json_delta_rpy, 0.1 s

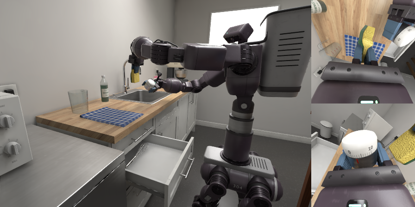R 650 133 455, 0 100 1, 75 0 66, 61. L 738 156 564, 23 -9 -97, -97 2 -24, 10. Camera 110 1136 643, 41 -87 -26, -90 -43 1

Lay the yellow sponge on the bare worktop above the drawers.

{"right": {"position": {"x": 0.1, "y": -1.9, "z": -1.9}, "rotation": {"roll": 0.6, "pitch": 3.1, "yaw": 0.1}, "grip": 0.54}, "left": {"position": {"x": 9.5, "y": 8.3, "z": -15.9}, "rotation": {"roll": -0.3, "pitch": -3.1, "yaw": -2.3}, "grip": 0.06}}
